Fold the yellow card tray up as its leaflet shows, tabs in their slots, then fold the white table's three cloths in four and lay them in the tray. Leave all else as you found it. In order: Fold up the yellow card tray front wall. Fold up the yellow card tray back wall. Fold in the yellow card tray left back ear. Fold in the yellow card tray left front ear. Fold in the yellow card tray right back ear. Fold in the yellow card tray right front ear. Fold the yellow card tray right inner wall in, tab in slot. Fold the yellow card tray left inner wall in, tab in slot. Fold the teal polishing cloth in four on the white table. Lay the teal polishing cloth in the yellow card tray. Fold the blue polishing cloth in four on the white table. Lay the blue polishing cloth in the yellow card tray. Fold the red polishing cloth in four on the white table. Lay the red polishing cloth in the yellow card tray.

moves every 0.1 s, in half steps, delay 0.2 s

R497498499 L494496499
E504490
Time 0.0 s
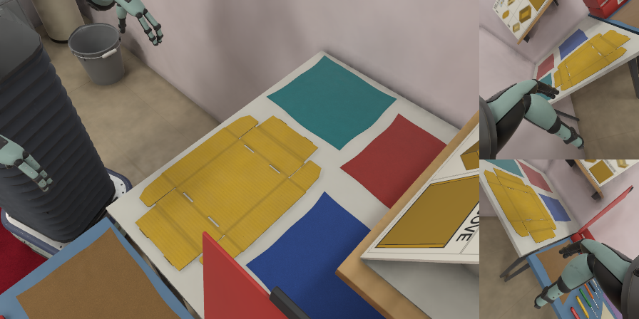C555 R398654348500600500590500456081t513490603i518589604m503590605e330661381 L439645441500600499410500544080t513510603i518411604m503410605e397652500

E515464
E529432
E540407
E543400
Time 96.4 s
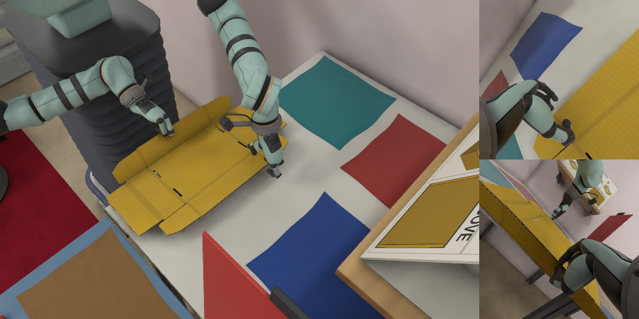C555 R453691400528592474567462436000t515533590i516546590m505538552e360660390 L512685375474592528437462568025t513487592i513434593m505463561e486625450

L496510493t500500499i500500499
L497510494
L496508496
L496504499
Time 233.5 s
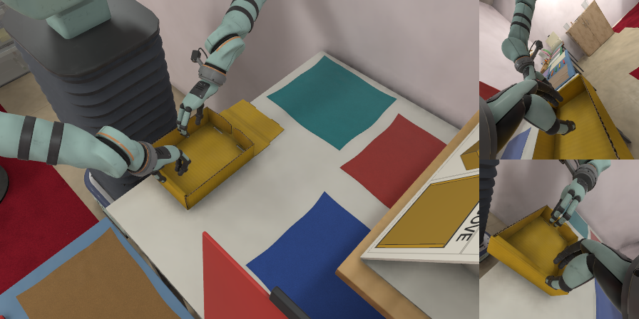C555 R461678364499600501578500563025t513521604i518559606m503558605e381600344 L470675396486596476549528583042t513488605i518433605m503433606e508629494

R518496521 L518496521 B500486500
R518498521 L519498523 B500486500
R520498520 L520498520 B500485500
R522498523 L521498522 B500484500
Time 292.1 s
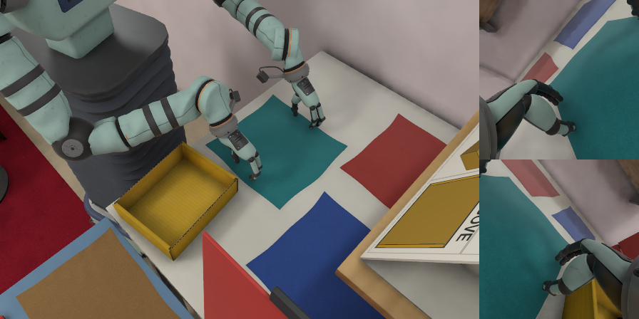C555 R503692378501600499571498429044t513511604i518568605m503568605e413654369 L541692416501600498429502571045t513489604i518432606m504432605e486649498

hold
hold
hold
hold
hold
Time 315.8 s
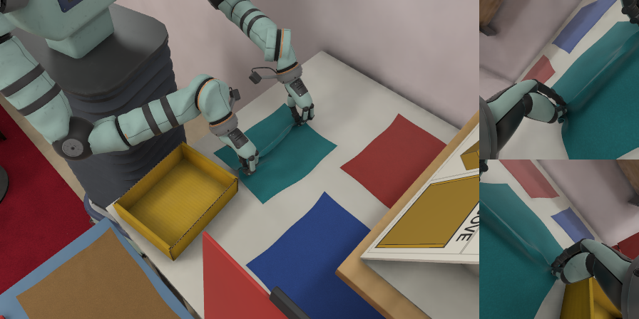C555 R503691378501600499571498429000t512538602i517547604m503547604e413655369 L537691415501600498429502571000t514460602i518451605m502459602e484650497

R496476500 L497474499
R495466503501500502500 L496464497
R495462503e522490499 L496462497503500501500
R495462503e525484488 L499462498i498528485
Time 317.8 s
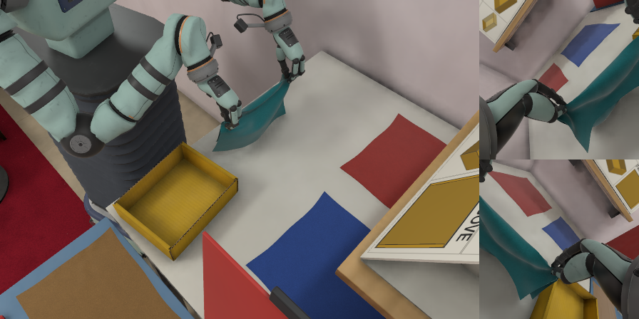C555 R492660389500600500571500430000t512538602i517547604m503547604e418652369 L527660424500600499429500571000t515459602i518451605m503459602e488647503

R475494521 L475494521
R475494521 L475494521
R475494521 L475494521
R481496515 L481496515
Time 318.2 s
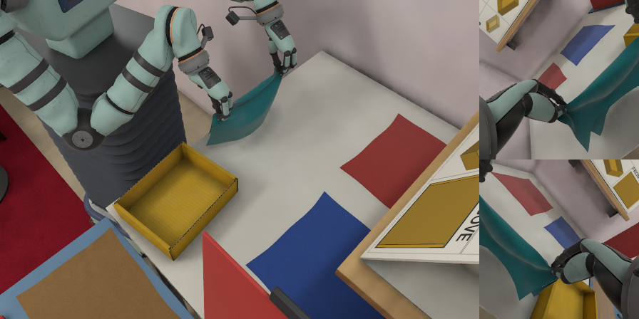C555 R488659393500600500571500430000t512538602i517547604m503547604e416655376 L523659429500600500429500571000t515459602i518451605m503459602e486648507

L489496504
L495498498
hold
R497498499
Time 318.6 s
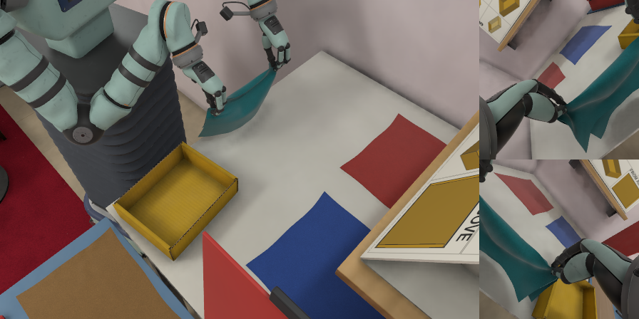C555 R485659396500600500571500430000t512538602i517547604m503547604e413657381 L520659431500600500429500571000t515459602i518451605m503459602e484649510

hold
hold
hold
hold
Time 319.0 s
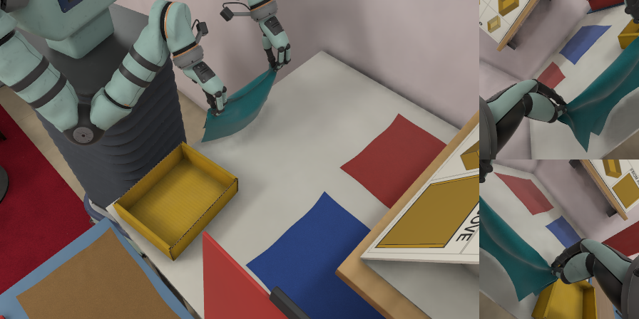C555 R485659396500600500571500430000t512538602i517547604m503547604e414657381 L520659431500600500429500571000t515459602i518451605m503459602e484649510

R497510499503502501500 L503506494
R499522498505502504500 L509514491503500501500
R501526497505500504500 L509516488
R501526497505500504500 L509516488501500502500
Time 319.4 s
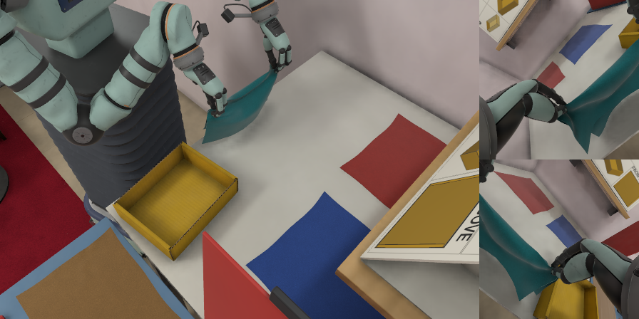C555 R485661396499600501570501429000t512538602i517547604m503547604e413657381 L521660431499600500429500571000t515459602i518451605m503459602e484649510

R499526498505500504500 L509518488501500502500
R499524498505500504500m501489495 L510518490503500501500
R504522495504500503500 L508516493503500501500
R510520492505500502500 L504516495504500503500
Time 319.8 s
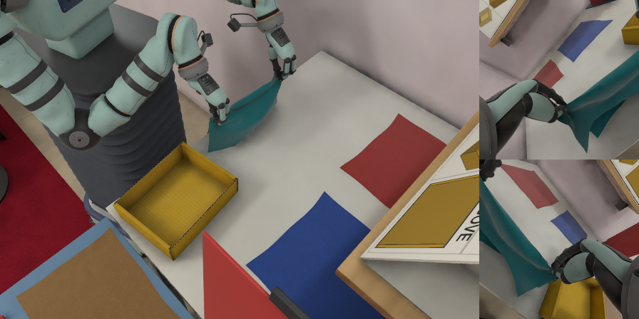C555 R486667396495600504570506429000t512538602i517547604m503547604e413657378 L524665428498600502429497571000t515459602i518451605m503459602e485649508

R512520489506500503500i499476487 L502518495
R511520487505498504500 L502518495501500502500
R509518488505498504500 L503516496501500502500
R509516491505500504500e520484482 L503516496503500501500
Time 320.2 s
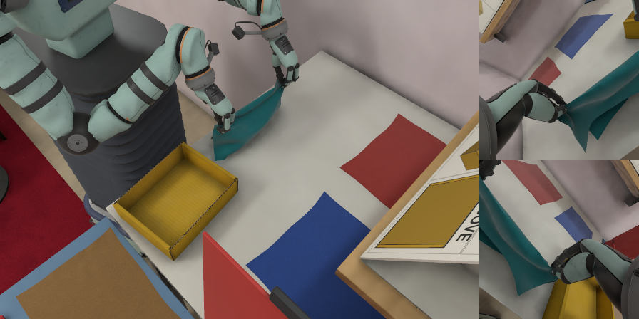C555 R489672394492599507570511430000t512538602i517547604m502546604e413656374 L525669427496600504429495571000t515459602i518451605m503459602e485649506

R503510494 L503516496504500503500
L502514495
L500508496
hold
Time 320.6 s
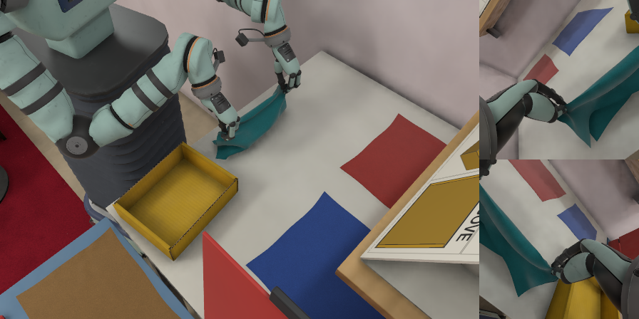C555 R491676393490599510570514430000t512538602i517547605m502546604e415654370 L527673426494600506429492570000t515459602i518451605m503459602e485649505

hold
R497498499
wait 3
R502492495e519488494 L497500499501500502500
R508488489503500501500e527480487 L499500498
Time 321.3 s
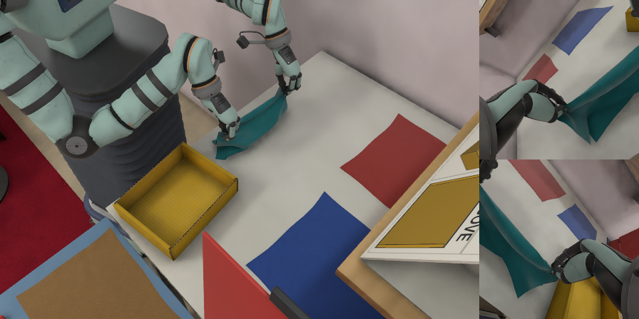C555 R491675393490599510570514430000t512538602i517547605m502546604e415654370 L527674426494600506429492570000t515459602i518451605m503459602e485649505

R511486487e528478485 L498500496503500501500
R511486487503500501500e531476485 L498500496
R511486487504500503500e531476485 L498502496501500502500
R511486487e531476485 L498502496
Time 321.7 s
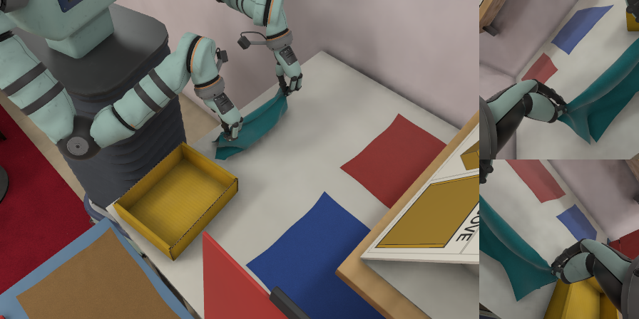C555 R493674391489599511570515430000t512538602i517547605m502546604e417652367 L527675426493600507429491570000t515459602i518451605m503459602e485649504

R513490486502500504500e530474484 L499502498
R515496482504500503500e529472482 L499500498503500501500
R515498482504502503500e525474486 L498500496
R515498482504500503500 L498500496
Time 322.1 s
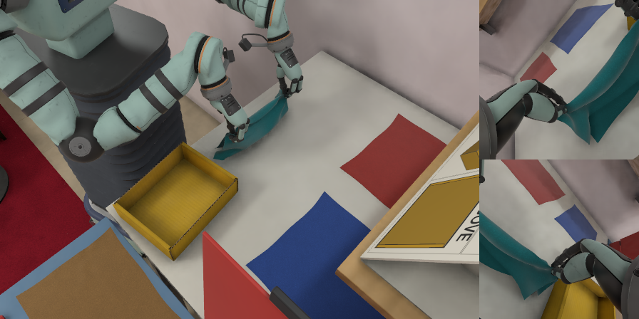C555 R496672388487598512570518431000t512538602i517547605m502546604e421648363 L528676425492599507430490570000t515459602i518451605m503459602e485649504

R515498482504500503500
R514498483
R508496489t506532479
hold
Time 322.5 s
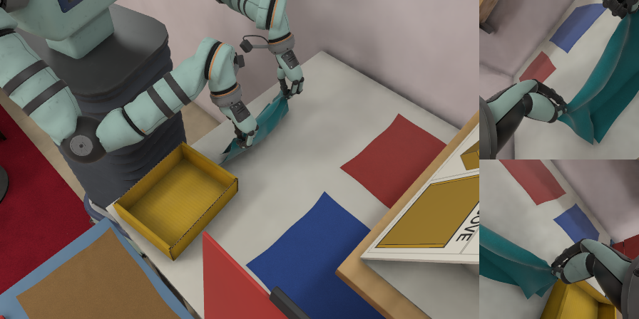C555 R500672384484598515569522431000t512538602i517547605m502546604e424644360 L528676425492599508430488570000t515459602i518451605m503459602e486649503

R496498500
Ri499475486
Rt506532478
Rm502489494
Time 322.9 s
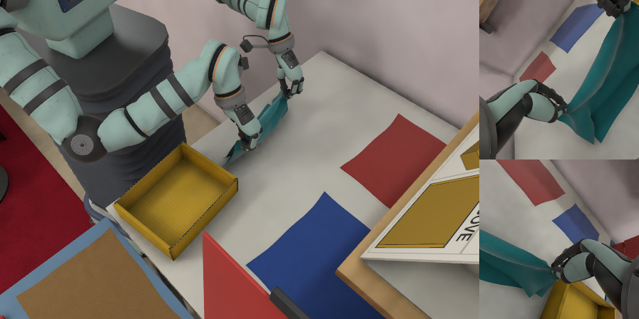C555 R502672383484598515569522431000t512538603i517547605m502546604e425643360 L528676425492599508430489570000t515459602i518451605m503459602e486649503

R501502497501498502500 L498502496501498502500
R507510492504496503500 L502510495502496504500
R512516489504494503500m503490495 L503514494503494501500
R514518488504492503500 L504514491503492501500
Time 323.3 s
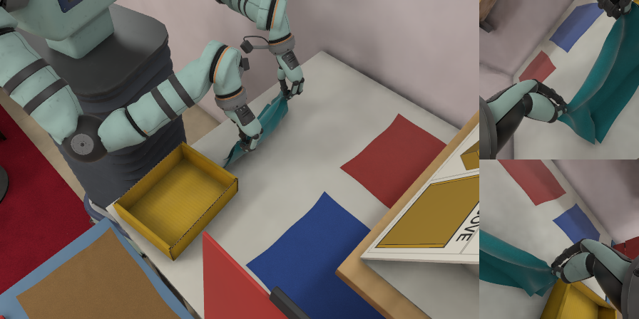C555 R502672383483597516569523432000t512538603i517547605m501545604e426643360 L528677425491599508429487569000t515459602i518451605m503459602e486649503

R514518488504492503500 L505514493501492502500
R514516488504492503500 L505516493501492502500
R512514489502492504500 L503516494503492501500
R510516490502492504500 L503514494503494501500
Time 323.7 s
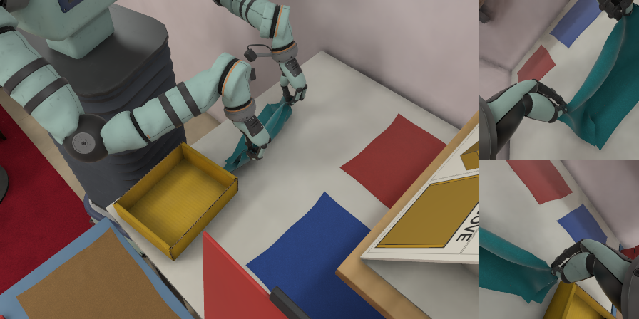C555 R506677380480596517572527436000t512538603i517547605m501545604e427641359 L530681423489599509425485565000t515459602i518451605m503459602e486649500

R510516492504494503500 L503514494501494502500
R510516492503494501500 L502514492501492502500
R510516492503492501500 L502516492504492503500
R508516493504492503500 L503516494504492503500
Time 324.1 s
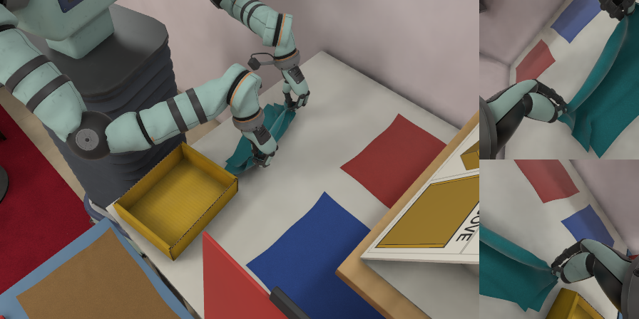C555 R509681378476595518575530441000t512538603i517547605m501545604e429639358 L532685422486599510422483561000t515459602i518451605m503459602e485650497

R506516494504494503500 L503512494501492502500
R504516495502494504500 L500508496500494500500
R504518495502494504500 L499508498500494500500
R504518495502494504500 L499508498500494500500
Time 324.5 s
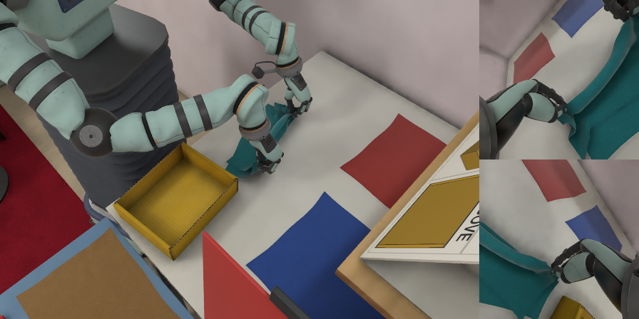C555 R512685377473594519577533446000t512538603i517547605m501545604e431637359 L533689420484598511419481555000t515459602i518451605m503459602e485650494

R503518496502494504500 L499506498501494502500
R503518496504494503500 L499506498501494502500
R501512497503496501500 L498504496
R498504496 L496500497502498499500
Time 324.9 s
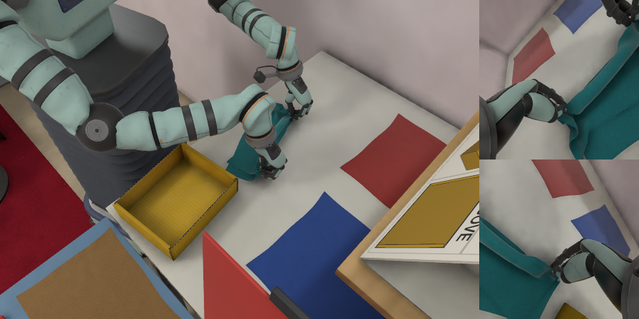C555 R514690376469593519579537451000t512538603i517547605m501545604e434636361 L534691420482598510417479552000t515459602i518451605m503459602e485650493

hold
hold
hold
Rt506530481i499477488m503491495 Lt503473482i498526487m501505497
R497496499t503516492i499487494m503496498 Lt500487493i499516493m501500500
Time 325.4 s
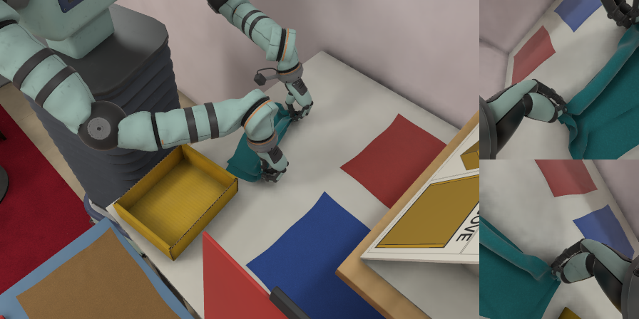C555 R514692376468593519579537452000t512538603i517547605m501545604e435635362 L534691420482598511416479550000t515459602i518451605m503459602e485650492

Rt501497500i500499499m502503501 L497496499t498506501i499504499m500493503
R497496499t500492502i501502501m501503502 Lt497511503i499501500m500492503
Rt500487502i501506500m501507501 Lt496516503i498497500m500487503
R497496499i500504501m501505501 L497496499t497512502i499499499m501492502
R497496499t500492500i500506500m501506500 Lt499510500i499494499m501492500
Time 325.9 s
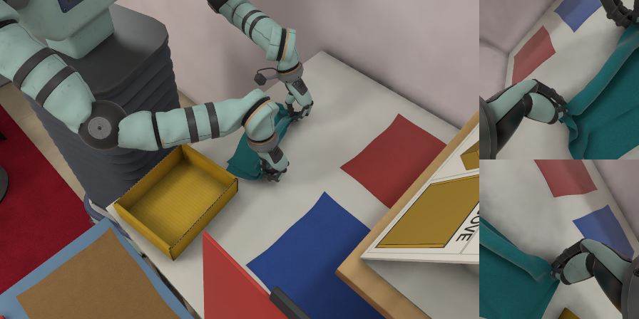C555 R515691376468593519579537452000t512535603i518548605m503548605e435635362 L534691420482598511416479550000t515463603i518451606m503455604e485650492

R497496499t500498500i500501500m500501500 Lt500501500i500498500m500499500
R497496499t500496500i500505500m500505500 L497498499t500504500i500494501m500496500
R497496499t500498500i500502500m500503500 Lt500502500m500498500
Rt500495500i500506500m500506500 L497496499t500505500i500494500m500495500
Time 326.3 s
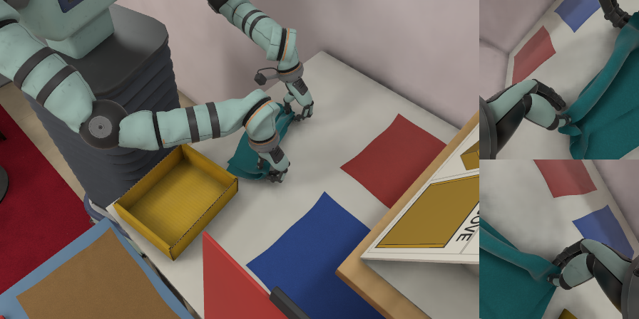C555 R515691375468593519579537452017t512524604i518554605m504554605e435635362 L534691420482598511416479550017t512476605i517447605m504445605e485650492

R497492499i500504500 L497494499
R496482500497500495500m500502500 L497484499498500496500i500498500
R494472501493500488500 L497472499494500494500
R491468500491498484500 L496466500495500491500
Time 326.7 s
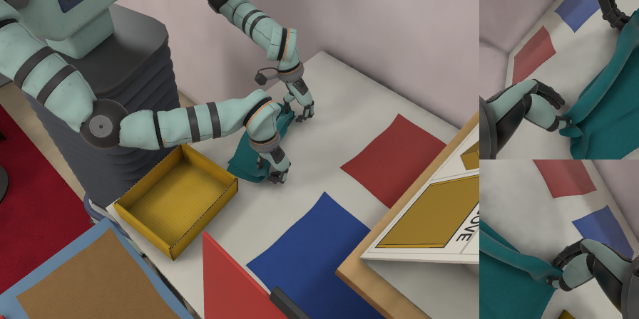C555 R516691375468593519579537452026t512520604i518559605m504559606e436634362 L534691420482598511416479550026t512480605i517441605m504441605e485650491

R490468503491498484500 L496466500494500489500
R492468502490500485500 L496468500495500491500
R494468501490500485500 L496470500495500491500
R494468501491500484500 L498470501495500491500
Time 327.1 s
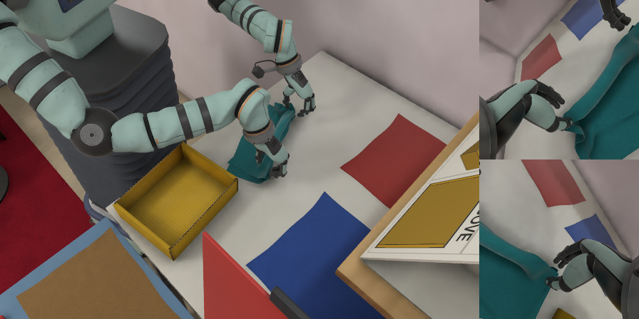C555 R515685375478597513583525451028t512519604i518560606m504559606e432636358 L534685419489599507415487551028t512481605i517441606m504440605e485650494

R494470501492500486500e501494493 L497470499495500491500
R493482499495500491500 L496480500
L496492500
hold
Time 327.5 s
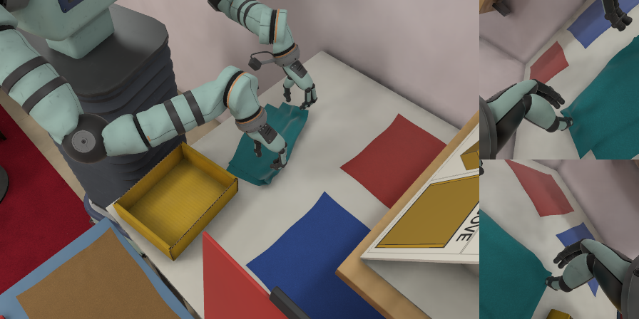C555 R515678376490599506585512449028t512519604i518560606m504559606e428637355 L534678419495600503414494551028t512481605i517441606m504440605e484650495

hold
L496508509496500493500
L494518522493500488500
R496496502 L492524527492500486500
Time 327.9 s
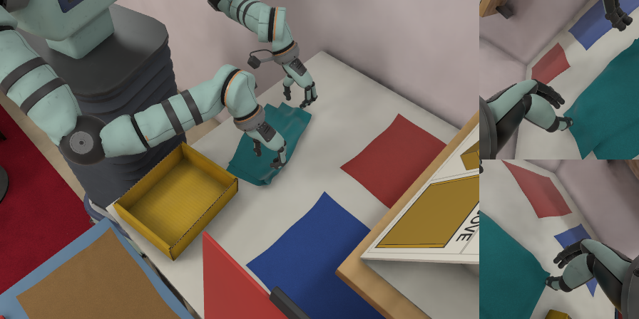C555 R515678375491599505585511449028t512519604i518560606m504559606e428637355 L534678420496600502414496551028t512481605i517441606m504440605e484650496

L492524527491500484500
L491524525491500484500
L493524524491502484500
L493524524491502484500
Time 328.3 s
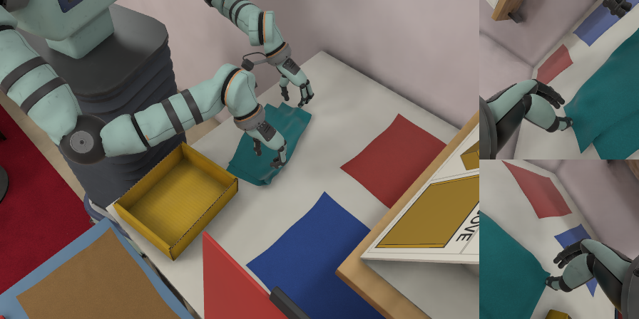C555 R515678376491599505585511449028t512519604i518560606m504559606e428637355 L534683425507600496414509551028t512481605i517441606m504440605e480653505

L492524523491500487500
L494520515
L497514506
L496510502
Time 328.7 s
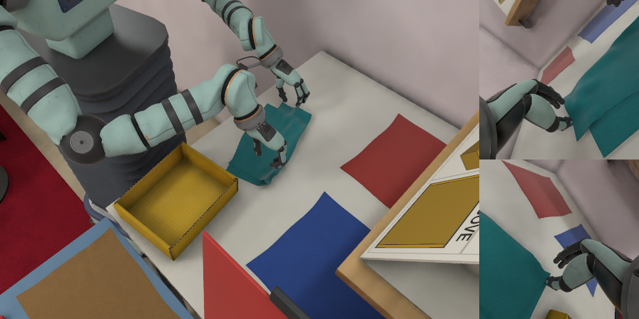C555 R515678376491599505585511449028t512519604i518560606m504559606e428637355 L533689430517598489416520551028t512481605i517441606m504440605e474655513

L496510500
L496510500
L496508500
L496504500
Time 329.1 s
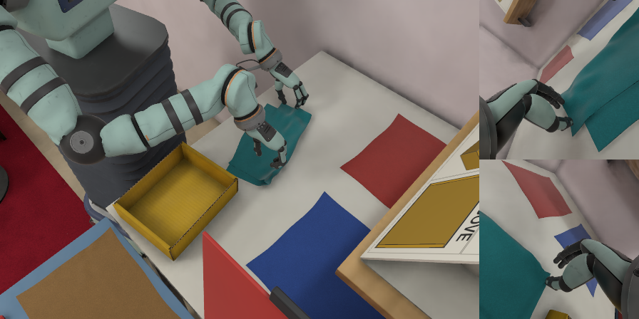C555 R515678375491599505585511449028t512519604i518560606m504559606e428637355 L533692431517598489416521551028t512481605i517441606m504440605e472655514

hold
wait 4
L499498498
hold
hold
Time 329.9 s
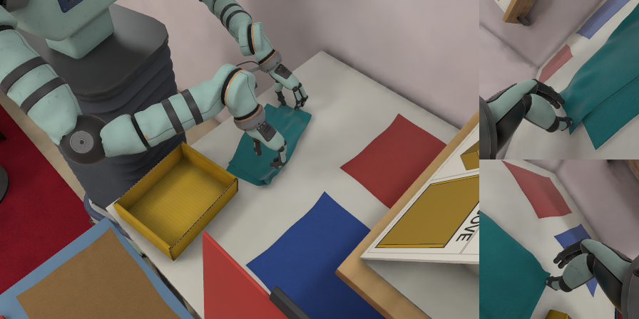C555 R515678376491599505585511449028t512519604i518560606m504559606e428637355 L533693431517598489416521550028t512481605i517441606m504440605e472656514

hold
L496500500
hold
L497502499
L496502497
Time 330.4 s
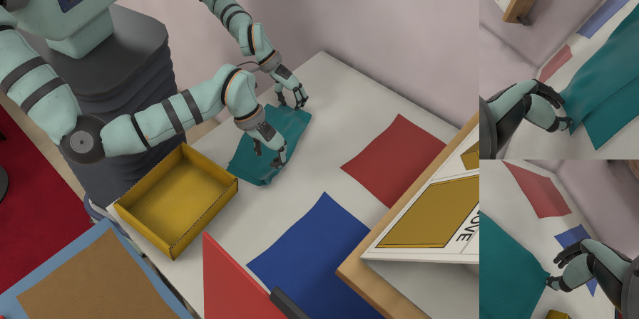C555 R515678376491599505585511449028t512519604i518560606m504559606e428637355 L533693431517598489416521550028t512481605i517441606m504440605e472656514

L490500499
L487500501
L485500501t501501500
L484500500
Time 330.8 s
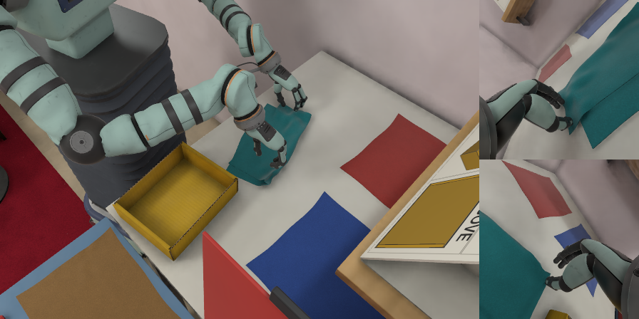C555 R515678376491599505585511449028t512519604i518560606m504559606e428637355 L532694431517598489416521550027t512480605i517441606m504440605e471656514

L484498500e503496505
L482498501e503496505
L483500502t500502500e500500504
L485500502t500502500e499500503
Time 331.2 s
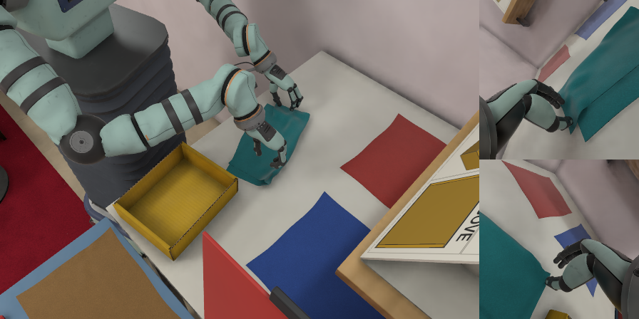C555 R515678376491599505585511449028t512519604i518560606m504559606e428637355 L530694431517598489416521550027t513480604i517441606m504440605e470656515

L484498500e499500503
L484498500t500504501e499500503
L484500500e499500503
L484500500
